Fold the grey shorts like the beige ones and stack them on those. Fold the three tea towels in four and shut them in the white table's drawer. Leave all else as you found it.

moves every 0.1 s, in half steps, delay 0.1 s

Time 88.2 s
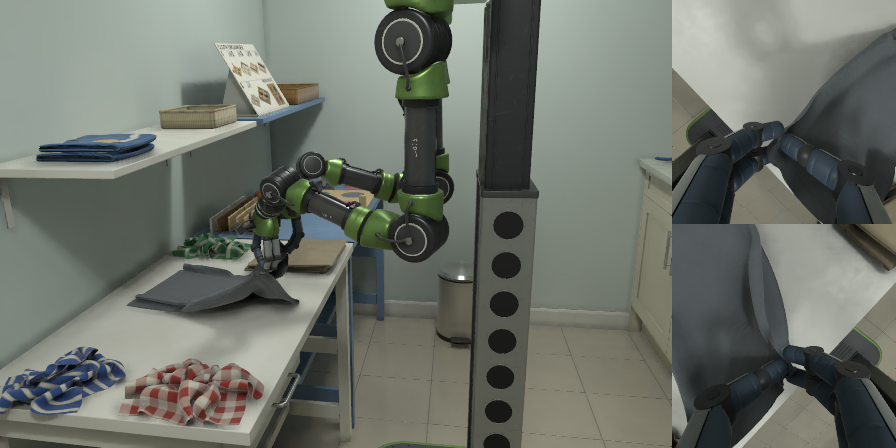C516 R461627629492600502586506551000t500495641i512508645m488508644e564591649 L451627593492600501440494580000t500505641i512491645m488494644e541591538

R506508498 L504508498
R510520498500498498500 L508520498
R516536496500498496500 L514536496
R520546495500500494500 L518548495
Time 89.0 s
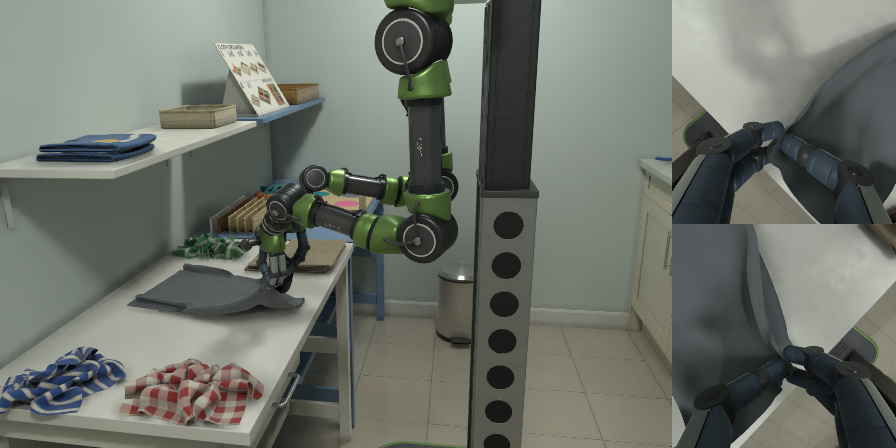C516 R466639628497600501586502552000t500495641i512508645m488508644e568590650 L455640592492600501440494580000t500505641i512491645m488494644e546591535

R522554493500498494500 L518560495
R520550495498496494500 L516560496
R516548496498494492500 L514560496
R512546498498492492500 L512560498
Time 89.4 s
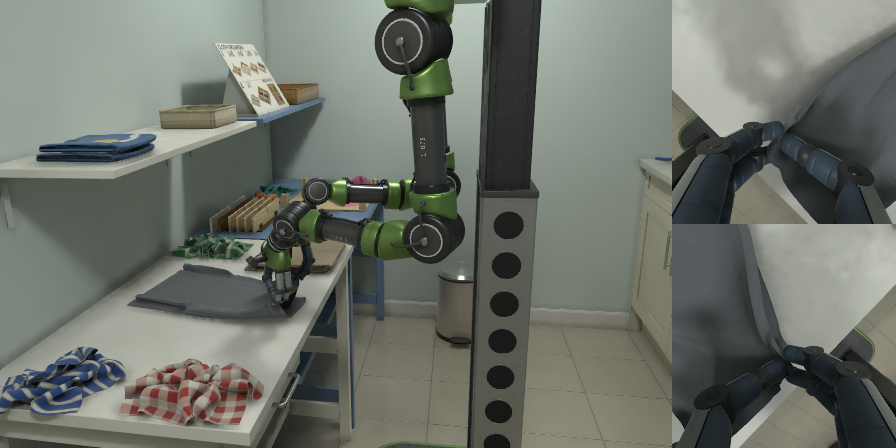C516 R469648627501600500584499554000t500495641i512508645m488508644e569590650 L458651591492600502440493580000t500505641i512491645m488494644e548590533

R510540498 L508550498
R508530498498494496500 L506540498
R506518498 L504522498
R504506498500498498500 L504510500
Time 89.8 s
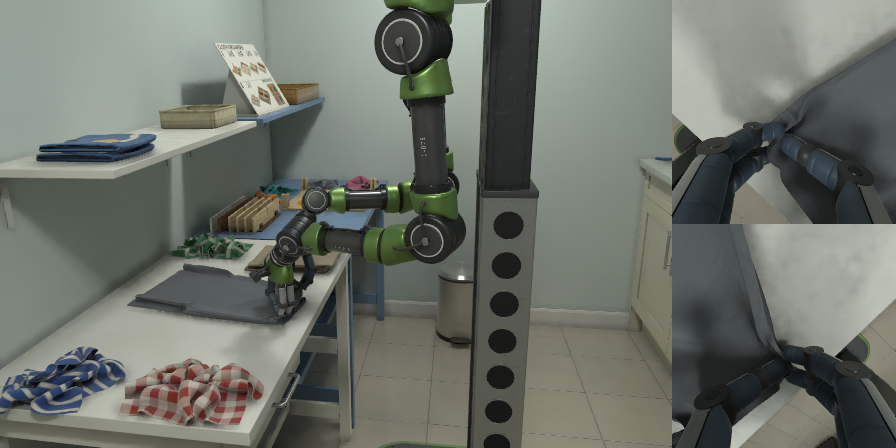C516 R470654627504600499582497557000t500495641i512508645m488508644e568590650 L459658591492600502440493580000t500505641i512491645m488494644e548590533

R504502500
hold
hold
hold
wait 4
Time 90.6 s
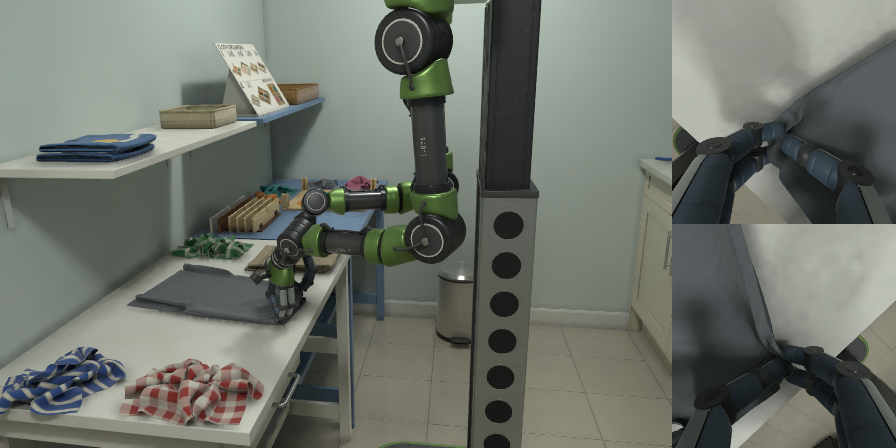C516 R470655627505600499582496557000t500495641i512508645m488508644e567591650 L459658591491600502440493580000t500505641i512491645m488494644e548590533

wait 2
R502498496 L502498496
R500500492 L502498490500498500500
R500500486 L502498484
R499500480 L501498480
R499500478 L501496478
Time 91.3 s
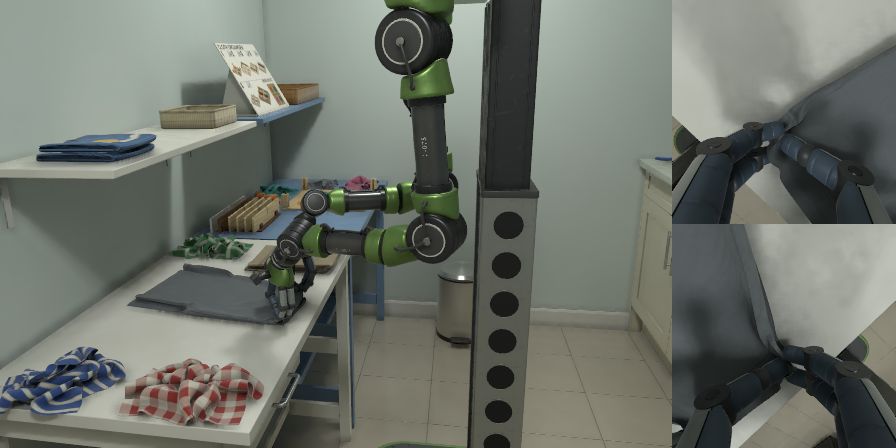C516 R470655625505600499582496557000t500495641i512508645m488508644e567591650 L459658589492600502440493579000t500505641i512491645m488494644e549590533

R497500476 L501496476
R497502478 L503496476
R499502478498502500500 L503498476
R501502482 L503498480
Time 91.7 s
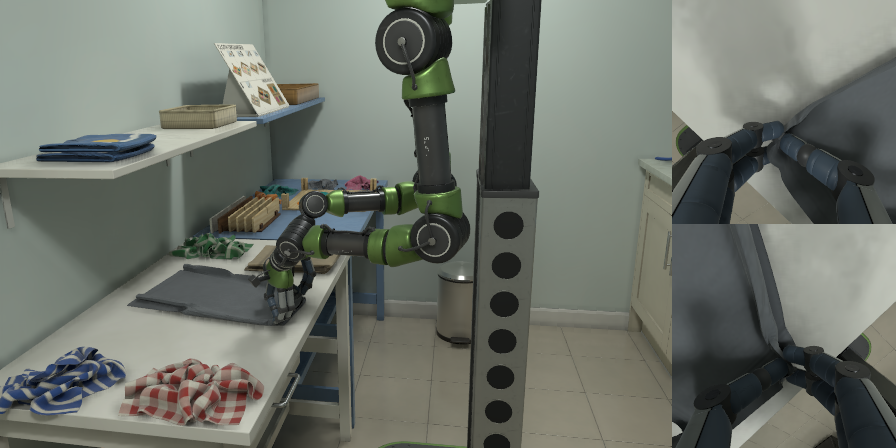C516 R470655621505600499582496556000t500495641i512508645m488508644e565591650 L459658585491600502439493579000t500505641i512491645m488494644e551590533

R502500486 L502496484
R502500490
hold
hold
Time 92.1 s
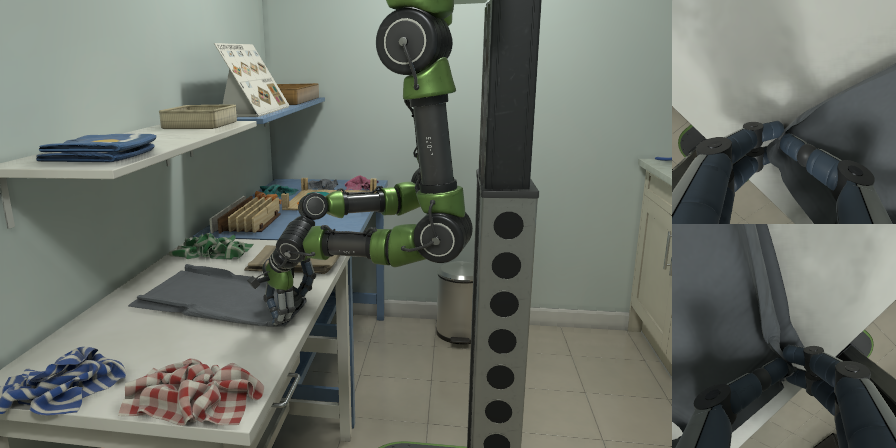C516 R470655619505600499583497556000t500495641i512508645m488508644e565591650 L459658583492600502440493579000t500505641i512491645m488494644e552590533

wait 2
Rt500508496i500492496m500492496
Rt500490503i500508501m500508501
Rt500474505i500522502m500522503
Rt500470505i500525502m500525503
Rt500478502m500519501
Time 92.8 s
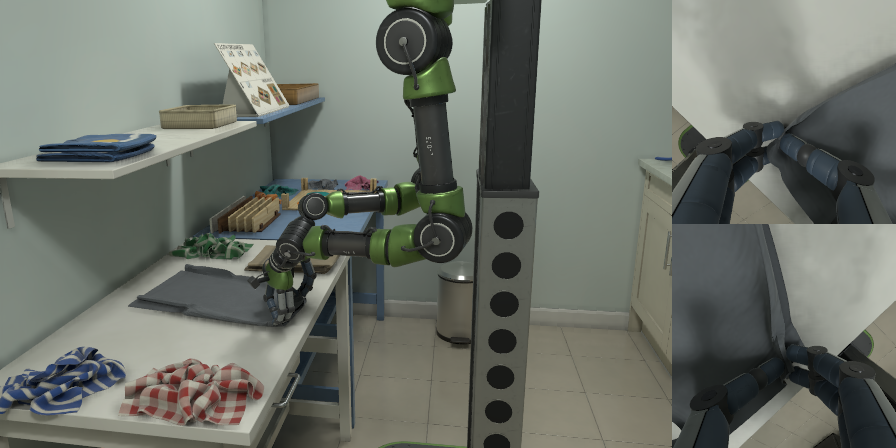C516 R469656619505600499583497556022t500480645i512520646m488520646e565591650 L459658583492600502440493579000t500505641i512491645m488494644e552590533

Rt500491500i500509500m500509500
hold
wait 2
R500494502500498500500t500496500i500504500m500504500
R500488504500494500500
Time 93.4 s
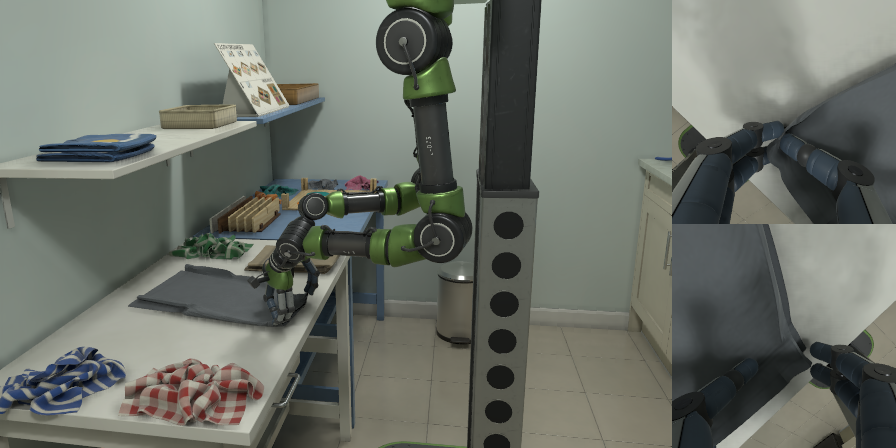C516 R470656619505600499583497556050t500466645i512533647m488533647e565591650 L459658583491600502440493579000t500505641i512491645m488494644e552590533

R500480506500490500500
R500474506500488500500
R500470506500486500500
R500468508500486500500
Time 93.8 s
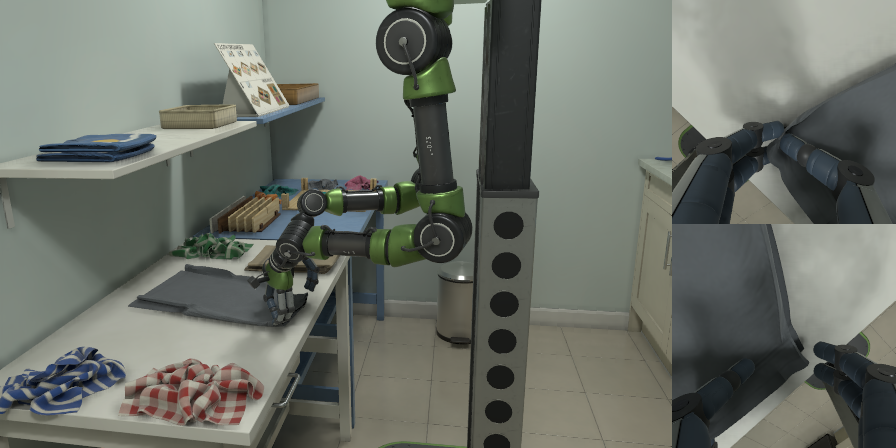C516 R469652620505600499580497560057t500462645i512537647m488536647e565591650 L459658583492600502440493579000t500505641i512491645m488494644e552590533

R500474506500488500500
R500478506500492500500
hold
R502494502500498500500
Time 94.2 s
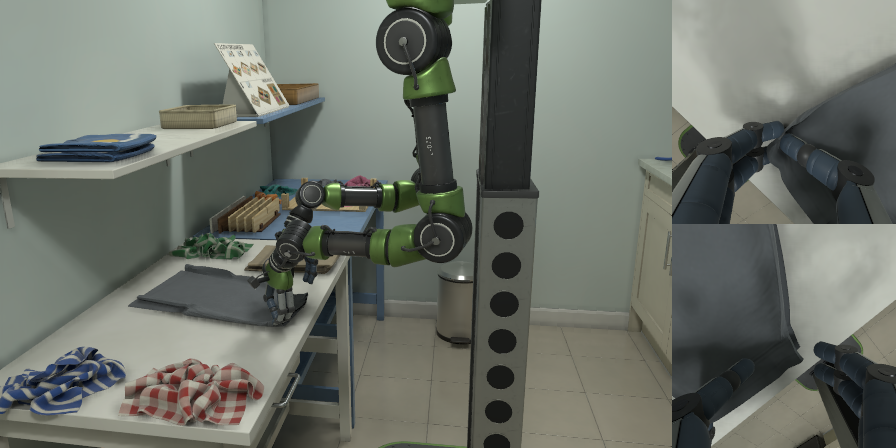C516 R469648621505600499575497566057t500462645i512537647m488536647e564591649 L459658583492600502440493579000t500505641i512491645m488494644e552590533

R502498500
hold
hold
R500504500502494500500t500502500i500498500m500498500
R498512500504486502500t500506499i500496499m500495499
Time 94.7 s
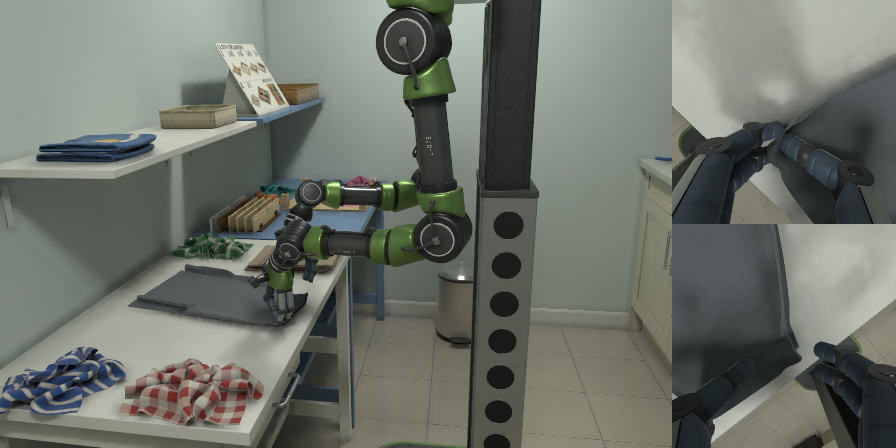C516 R469648621505600499575496566057t500463645i512537647m488536647e564591649 L459657583491600502440493579000t500505641i512491645m488494644e552590533

R498522502506474502500t500502500i500498500m500498500
R498530502508468502500t500499500i500501500m500501500
R498536502506474502500i500501501
R500542502504484502500
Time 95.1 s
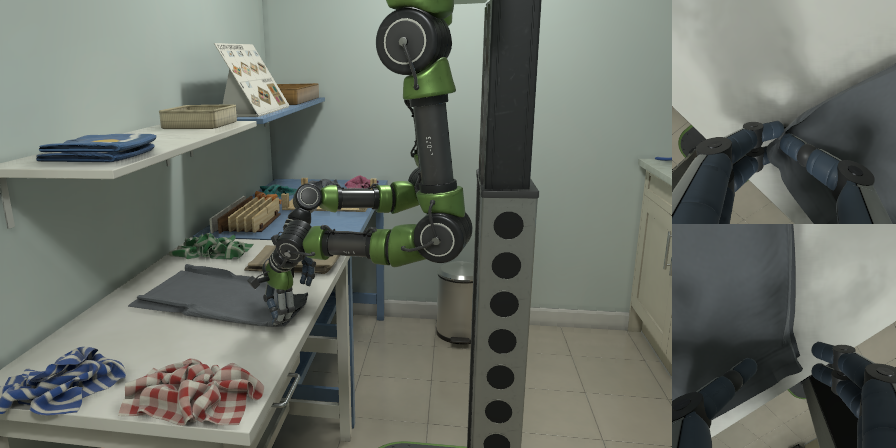C516 R468653622504600504563494577054t500464645i512535646m488535646e562591649 L459658583492600502440493579000t500505641i512491645m488494644e552590533

R502538500
R502530500
R502518500
hold
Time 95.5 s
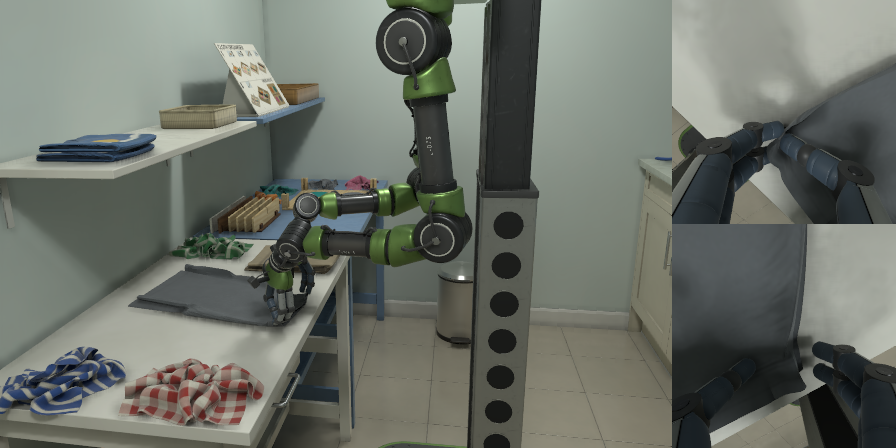C516 R468658622504600505561494579055t500463645i512535647m488535646e561591649 L459657583491600502440493579000t500505641i512491645m488494644e552590533

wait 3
R502502500
R502504500
R502504500t500500501
R502504500
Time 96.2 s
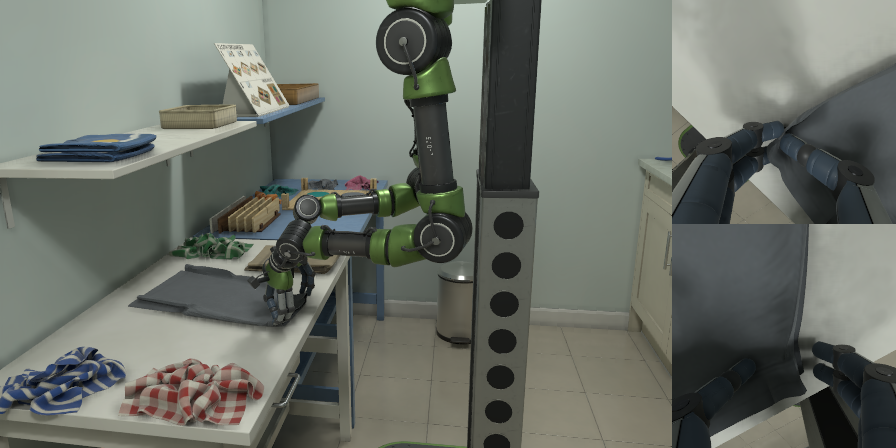C516 R468659622503600505561494579054t500464645i512535647m488535646e561591649 L459657583491600502440493579000t500505641i512491645m488494644e552590533

R502506500
hold
Rt500499500
Rt500501500i500499500
R502506500t500504499i500497499m500497500
R500506498t500503500i500496499
R500506496t500505499i500496499m500496499
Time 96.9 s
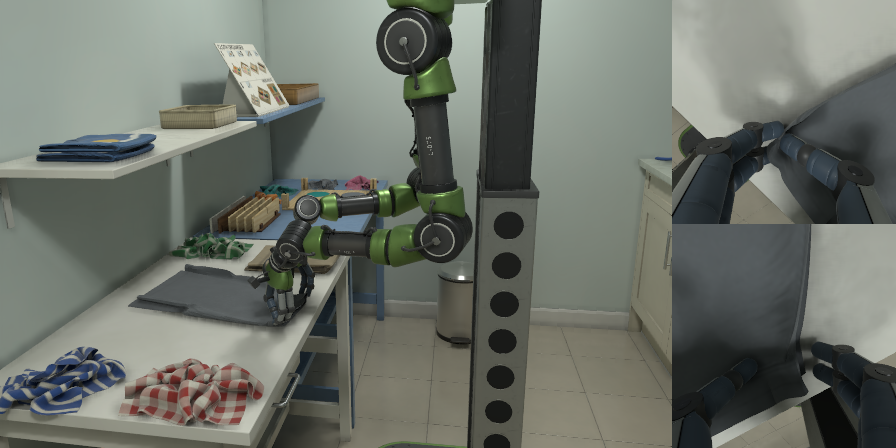C516 R468659622503600504561495579050t500466645i512533646m488534646e561591649 L459658583491600502440493579000t500505641i512491645m488494644e552590533

R500504496t500513498i500491499m500491499
R500504496t500501500i500499500m500498500
R500504498t500508499i500493499m500493499
R500504498t500517495i500487497m500486497
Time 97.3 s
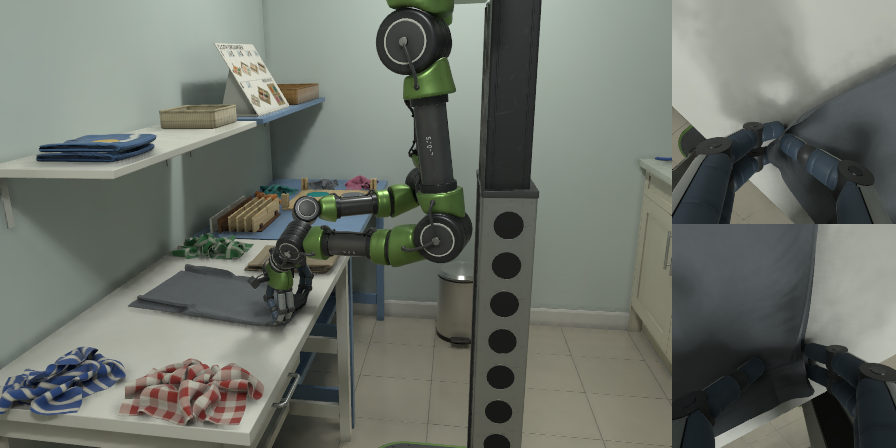C516 R467659621503600504561495579039t500472644i512528646m488529646e560591649 L459658583492600502440493579000t500505641i512491645m488494644e552590533

R500506496t500524492i500481495m500480495
R500506496t500521492i500483495m500483495
R498502494t500511497i500490498m500489498
R498502494t500500503i500497501m500497501
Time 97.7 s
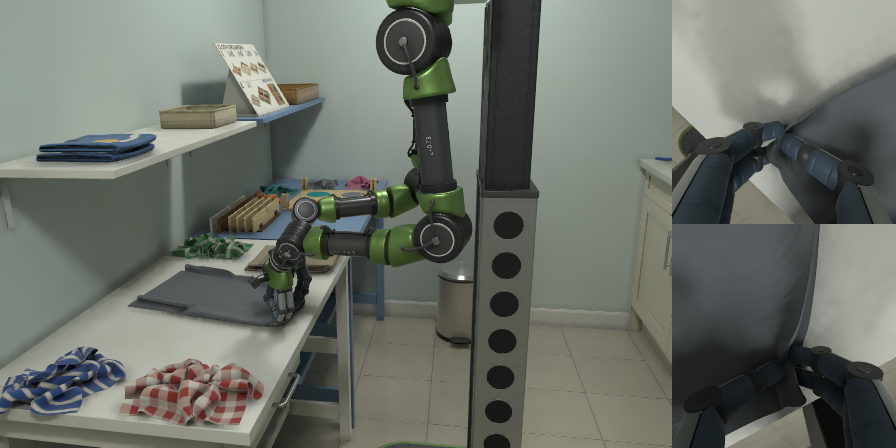C516 R467660620503600505561494579000t500494637i512510641m488511642e559591649 L459658583492600502440493579000t500505641i512491645m488494644e552590533

R498504494t500497504i500500502m500500502
Rt500494504i500503502m500503502
R498506496t500490505i500506503m500505503
R498506494t500487505i500508503m500507503
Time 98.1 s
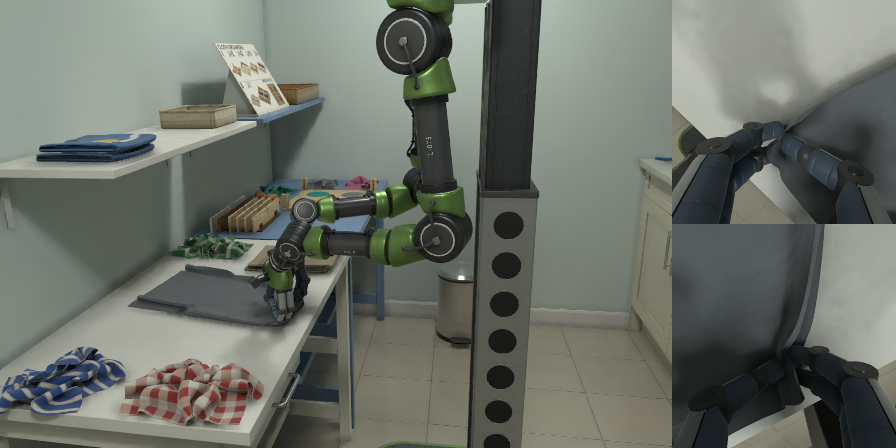C516 R466660620503600505561494579004t500492641i512513644m488513644e558591648 L459657583491600502440493579000t500505641i512491645m488494644e552590533

R498506494t500489505i500505502m500505502
R500506494t500488505i500504502m500504502
R500506496t500490504m500502501
R498508496t500499501i500496499m500495499
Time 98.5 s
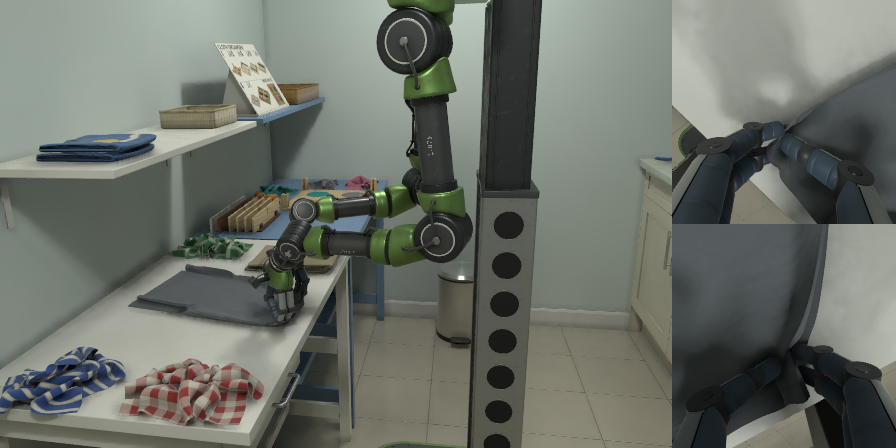C516 R465660619503600505561494579012t500488642i512517646m488517646e558591648 L459657583491600502440493579000t500505641i512491645m488494644e552590533

R498508494t500508497i500489496m500488496
R498506492t500516493i500482493m500482493
R498504492t500516492i500483493m500482493
R498504494t500513493i500486494
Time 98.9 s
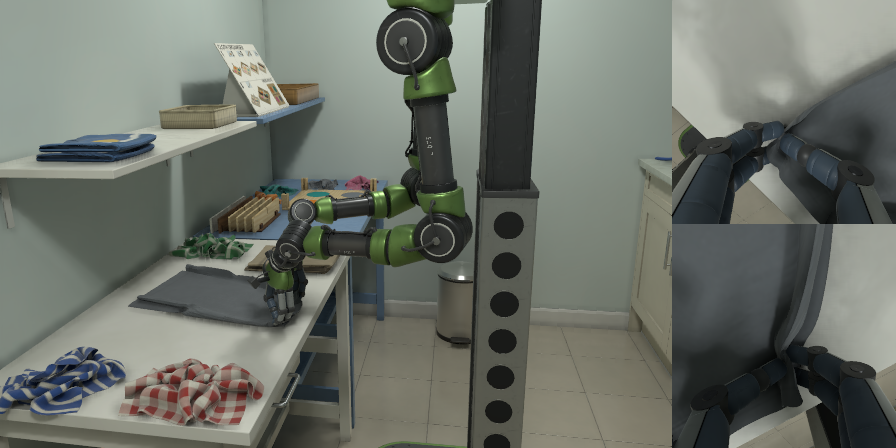C516 R465661618503600505561494579000t500495640i512509644m488510644e557591648 L459658583491600502440493579000t500505641i512491645m488494644e552590533

R500504496t500513493i500486494m500486494
R502506498t500513494
Rm500486494
hold
Ri500486494m500485494
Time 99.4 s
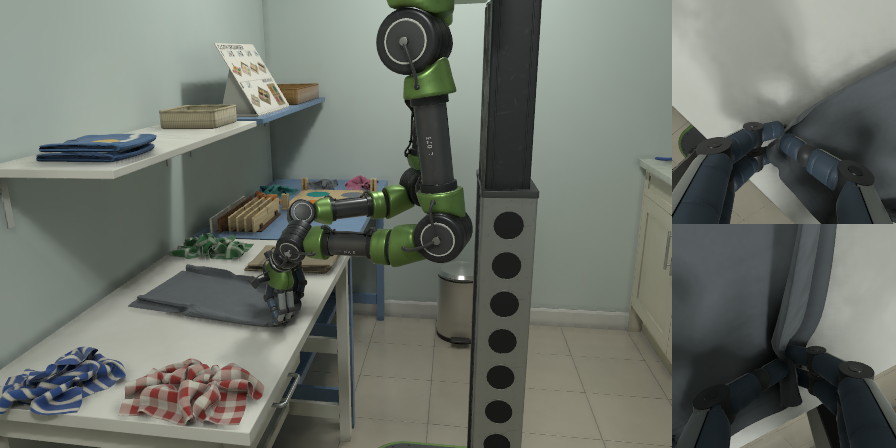C516 R464661617503600505561494579000t500496640i512509644m488510644e556591648 L459657583491600502440493579000t500505641i512491645m488494644e552590533

Rt500513493
hold
Ri500485494
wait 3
R502494500498500502500 L500490500
R502482500496500504500 L498480500
R500462500494502508500t500514493 L494466500
R500446500494502510500m500485493 L492454500
R496436502494502510500 L488444502
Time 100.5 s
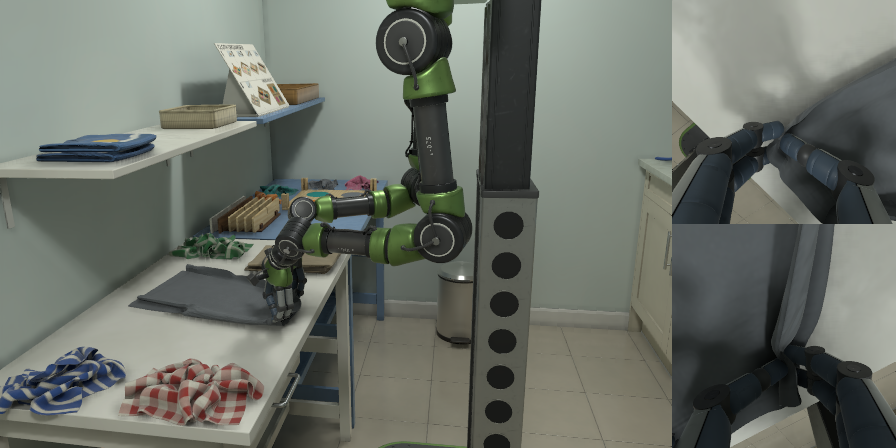C516 R464657617501600503562497579000t500495641i512508644m488509645e559591649 L458654583492600502440493579000t500505641i512491645m488494644e552590533

R492434504496504508500i500485493m500484493 L488440502
R486434504498504508500t500515492 L484438502498502500500
R484434502500504506500 L482436503
R482434503500504506500 L482436503
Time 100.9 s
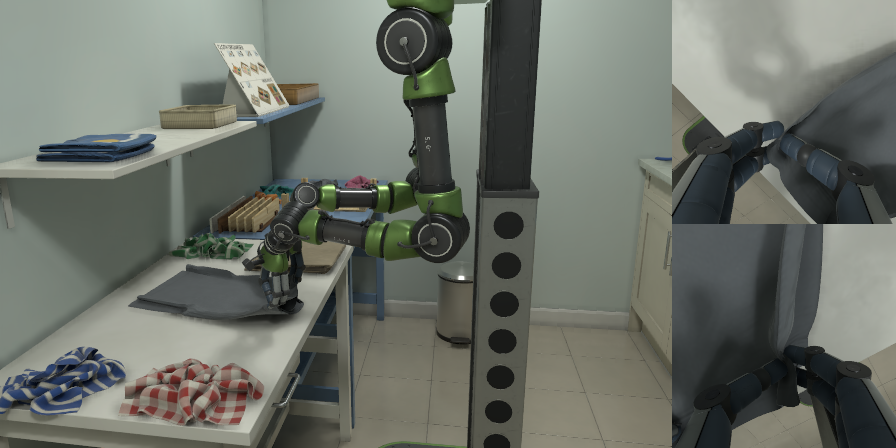C516 R462646618495600501563502577000t500495641i512508645m488509645e560591649 L455644583491600502440494580000t500505641i512491645m488494644e550590534

R484436502500504506500 L482436503500500500500
R486444502 L486444502
R490458502 L490456502
R494474502502502502500 L496474502
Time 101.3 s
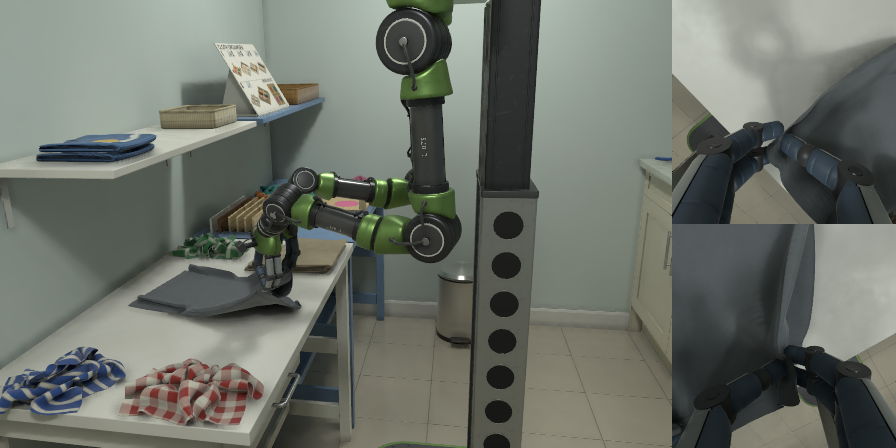C516 R459636618492600501565504576000t500495641i512508645m488509645e559591648 L452634584491600501440494580000t500505641i512491645m488494644e547591536

hold
hold
hold
hold
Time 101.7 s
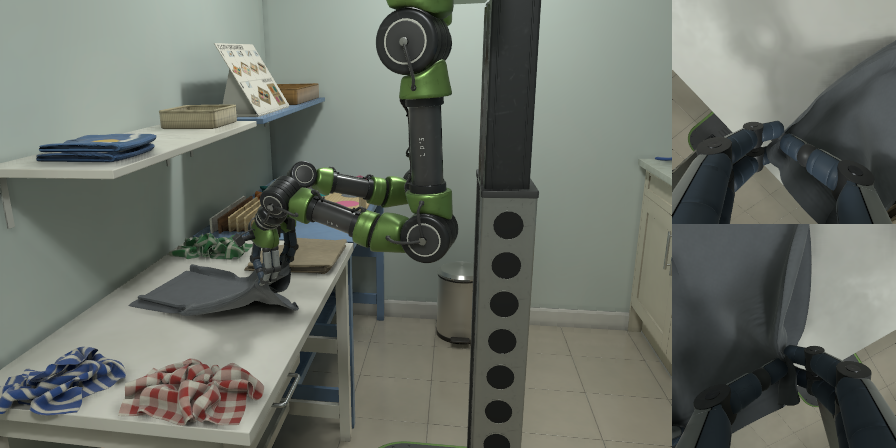C516 R458634619492600502565504576000t500495641i512508645m488509645e558591648 L452632584491600501440494580000t500505641i512491645m488494644e546591536

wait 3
R510502498 L510502498
R520506495 L520506495
R532512491 L536512491
R542516491498502500500 L548516489
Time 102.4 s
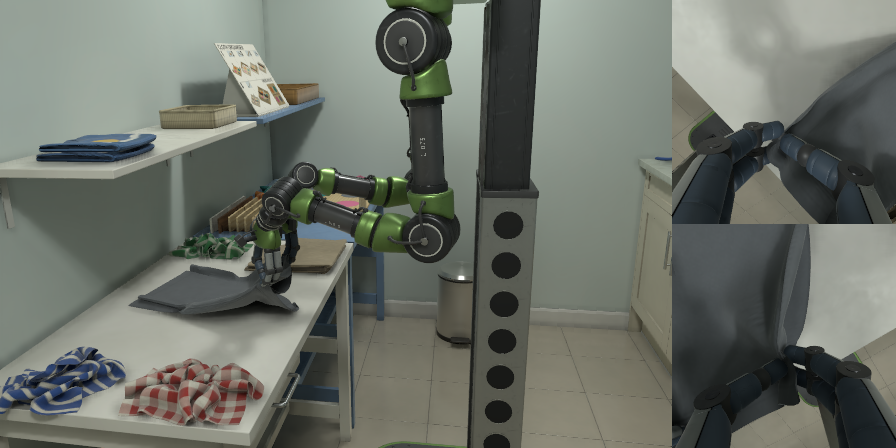C516 R461635618492600502565504576000t500495641i512508645m488509645e560591649 L454633583492600501440494580000t500505641i512491645m488494644e548590535

R550518489 L556520486
R552518488498504502500 L558522486
R552520488500504502500 L558522486
R550520489 L556522486
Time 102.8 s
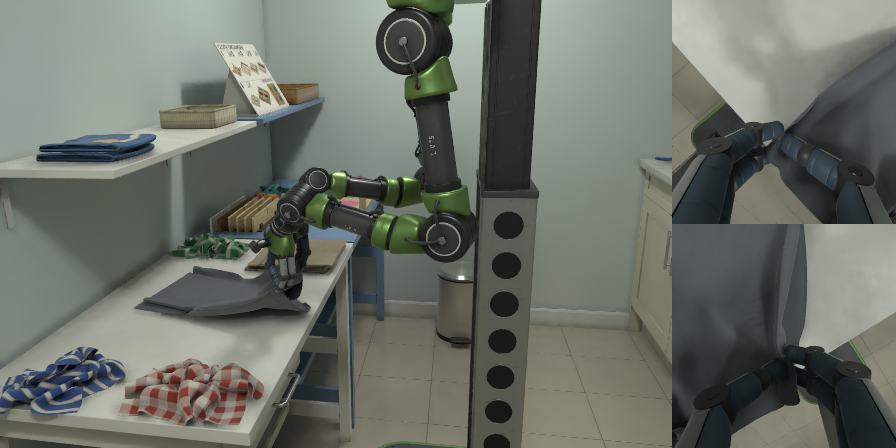C516 R469638616491600501567505574000t500495641i512508645m488509645e568590651 L463637581491600501440494580000t500505641i512491645m488494644e557589531

R548524487500502500500i500485493 L554526488
R544528487500504500500 L552532486
R542532487 L548536489
R540534489500504500500 L546538487
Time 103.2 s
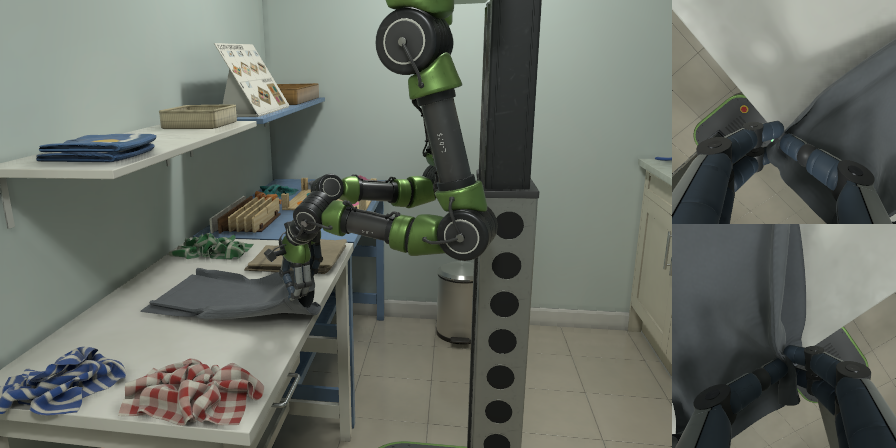C516 R476643614491600502568505573000t500495641i512508645m488509645e575589654 L472642579491600501440494580000t500505641i512491645m488494644e565586526

R540536489 L546538489
R540536489498504500500 L546540487
R538536489 L544540489
R536536489 L542542489
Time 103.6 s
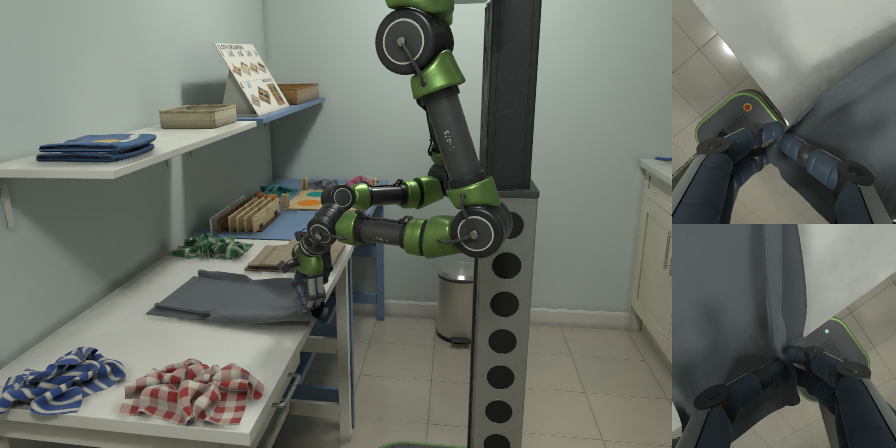C516 R483649612491600501570505572000t500495641i512508645m488509645e579588657 L479648577491600501440494580000t500505641i512491645m488494644e570584522

R530538491500504500500 L536546489
R522538493 L528550491
R516534496 L520546493
R510528496500502500500 L514536496
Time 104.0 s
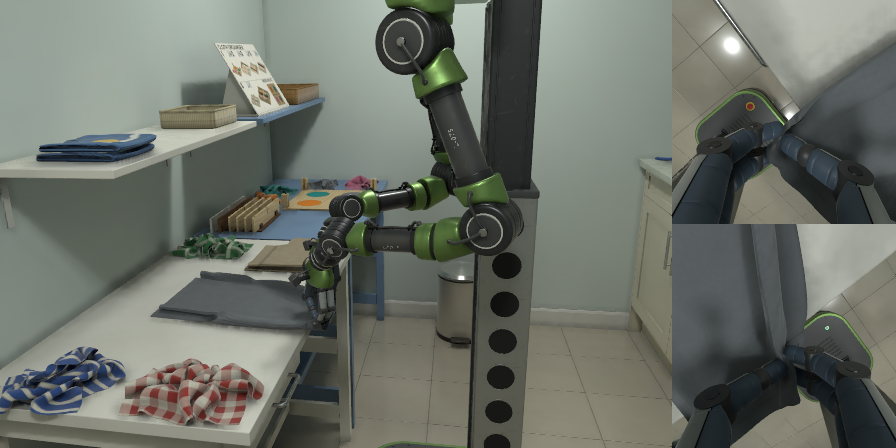C516 R487655611491600501571505570000t500495641i512508645m488509645e581587660 L484657576491600501440494580000t500505641i512491645m488494644e573582520

R506516496 L508522498
hold
hold
hold
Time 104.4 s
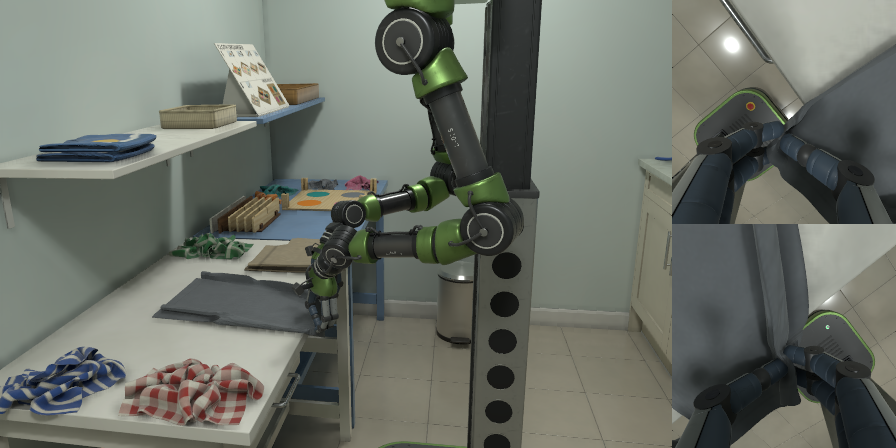C516 R487657610491600501571505570000t500495641i512508645m488509645e581587660 L485659575491600501440494580000t500505641i512491645m488494644e573582519

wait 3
R500500500
hold
hold
R500500498 L500500498
R498500496 L500500494 B501498500
R498500490 L500500488 B500495500
R496500484 L498498484 B500493499
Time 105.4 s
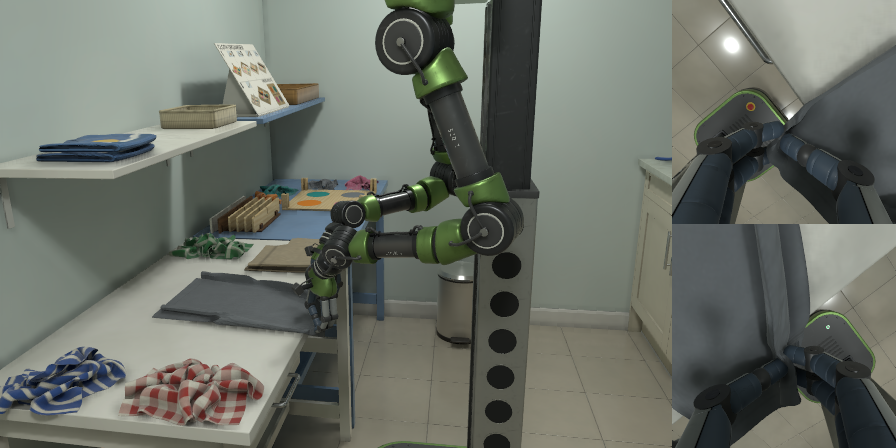C516 R487657610491600502571505570000t500495641i512508645m488509645e580588661 L485660575491600502440494580000t500505641i512491645m488494644e573582521

R497500480 L495498480 B499491499
R495500474 L495498476500498500500 B500489499
R493500470 L495500470 B499487499
R493498466 L495500466 B499485499
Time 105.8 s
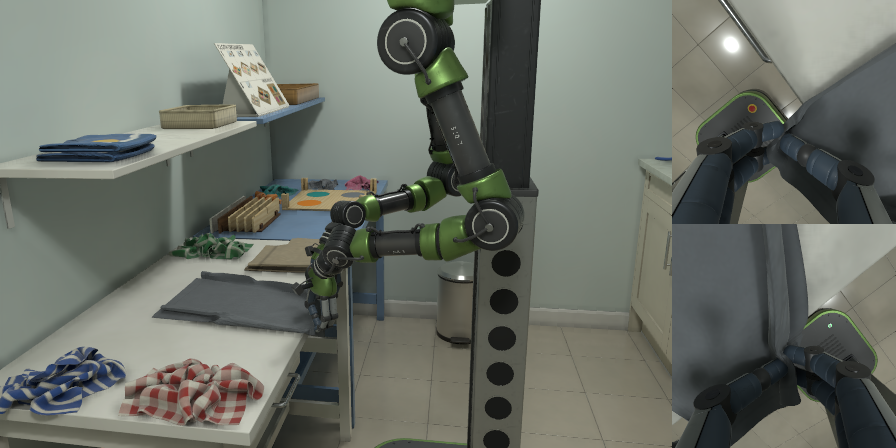C516 R487658611491600502571505570000t500495641i512508645m488509645e578588665 L485659576492600502440493580000t500505641i512491645m488494644e577581529

R493498464 L493500462 B499485499
R493498462 L493500462 B499485498
R491500462 L493500462 B499485498
R491500460500498500500 L493500462 B499484499
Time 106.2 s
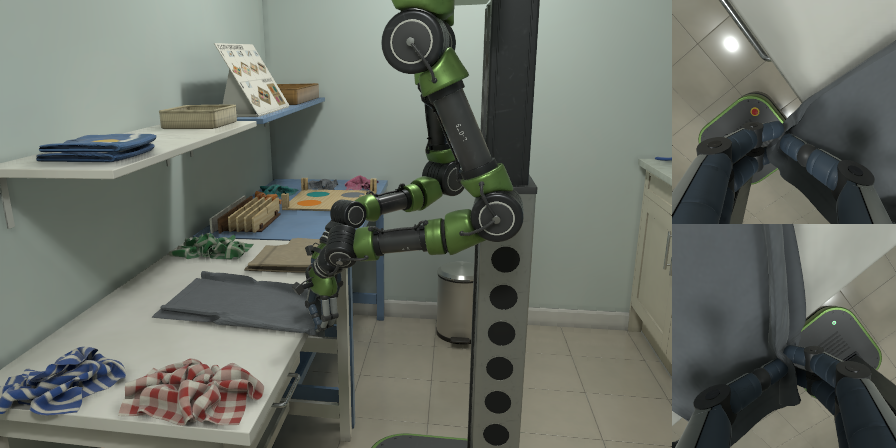C516 R487658612491600502572505569000t500495641i512508645m488509645e575589670 L485659576492600502440493580000t500505641i512491645m488494644e581581541

R491498462 L493498462 B499485499
R493500466 L493498466 B499487499
R493500470 L493500470 B500489499
R495498472 L495500472 B500491499
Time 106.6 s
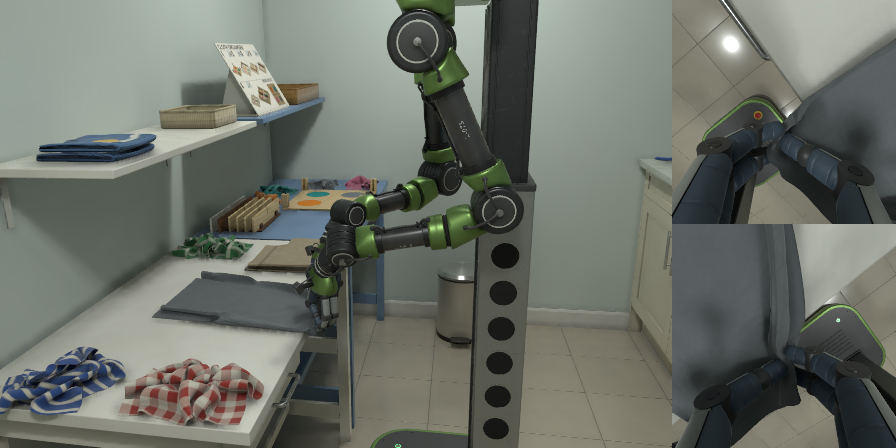C516 R487657611491600502571505570000t500495641i512508645m488509645e573590674 L485659576491600502440494580000t500505641i512491645m488494644e583581553

R495500478 L495500476500498500500 B500492499
R497500482 L498500484 B499495499
L500500490 B500497500
hold
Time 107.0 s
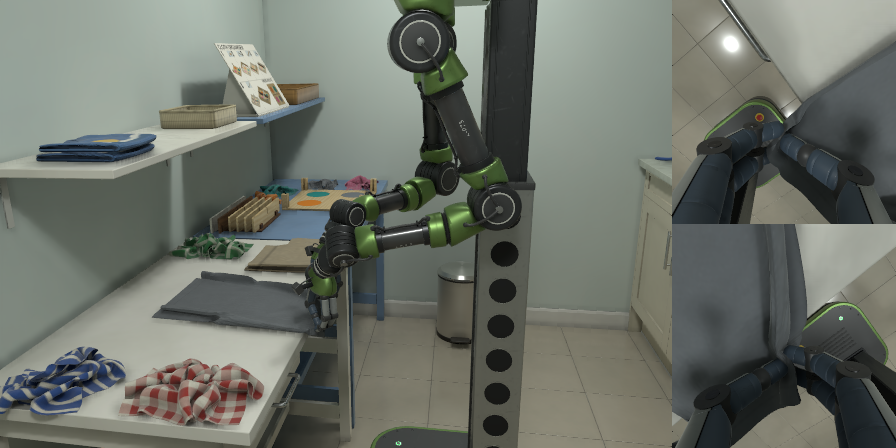C516 R487658611491600502571505570000t500495641i512508645m488509645e571590675 L485659576492600502440493580000t500505641i512491645m488494644e583581558

R500498498
L500500500
hold
hold
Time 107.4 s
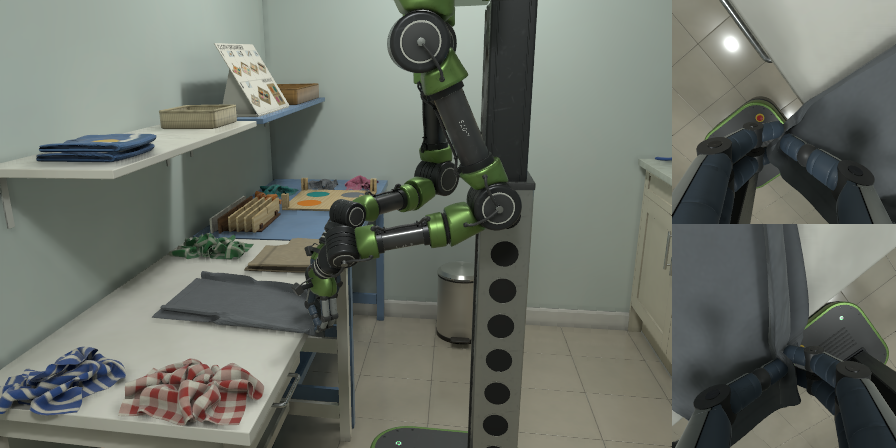C516 R487657611491600502571505570000t500495641i512508645m488509645e571590675 L485660576492600502440494579000t500505641i512491645m488494644e583581559

hold
Rt500512494i500488494m500487494
Rt500497500i500501499m500501499
Rt500480504i500517501m500516501
Rt500474505i500522502m500522502
Rt500476504i500520502m500520502
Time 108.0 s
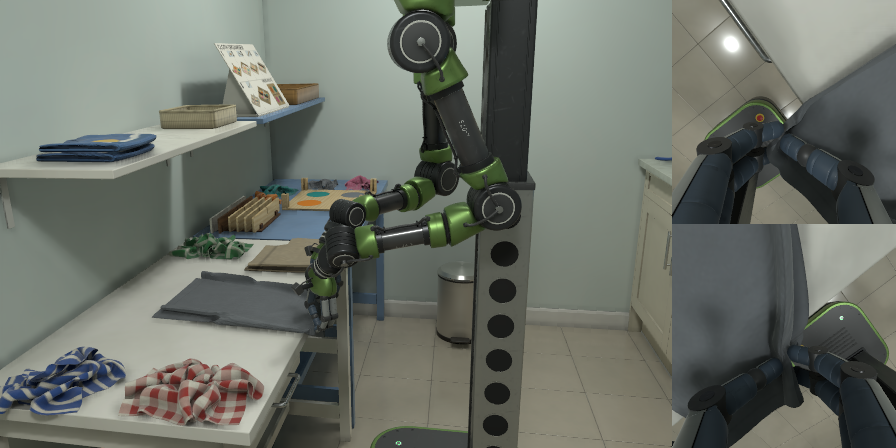C516 R487657611491600502571505570023t500480644i512520646m488520646e571590675 L485660576492600502440494579000t500505641i512491645m488494644e583581558

Rt500488501i500511501m500511501
Ri500504500m500504500
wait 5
R502500500
hold
hold
R508490506494500504500t500492500i500509500m500509500
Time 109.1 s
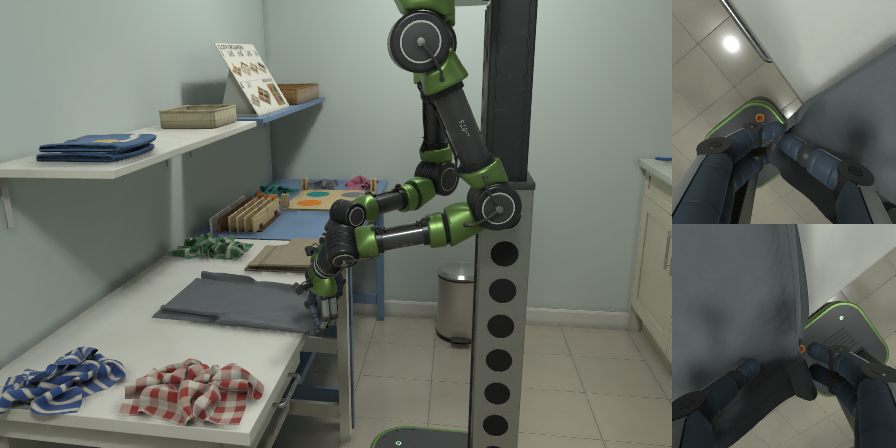C516 R487658611491600502571505570045t500468645i512530646m488531647e571590675 L485660576492600502440494579000t500505641i512491645m488494644e583581559

R512480514488498508500t500496500i500505500m500504500
R521470523480496517500t500489500i500512500m500511500
R527468531475496521500t500487500i500513500m500513500
R533476535471494525500i500511500
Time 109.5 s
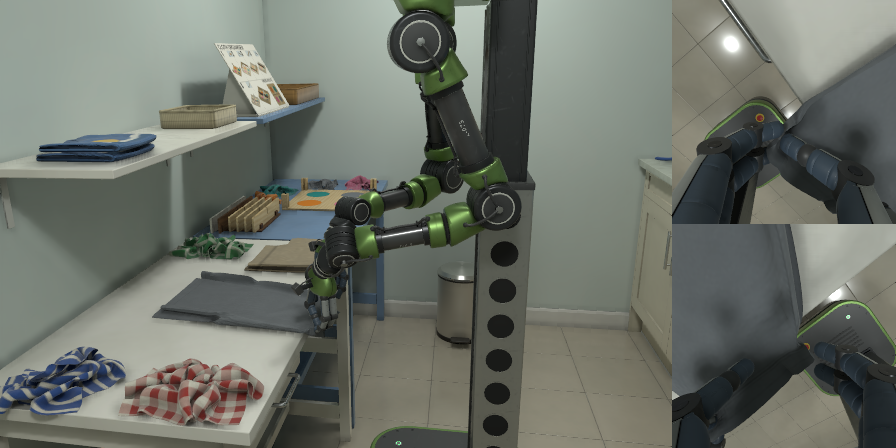C516 R490654614484598492569517570067t500457646i512542647m488541647e580589681 L485660576492600502440494579000t500505641i512491645m488494644e583581559

R533490537469494525500m500507500
R529500535471496525500t500498500
R525504535475498523500
R523506533477498521500
